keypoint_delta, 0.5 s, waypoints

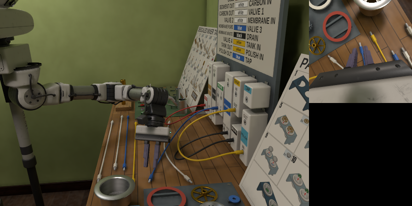R -31 451 741, -13 87 -48, -97 -1 24, 20. Base. Camera 505, -1 31 95, 100 4 0

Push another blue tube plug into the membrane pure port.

R499540499500501499500501499 B500500500
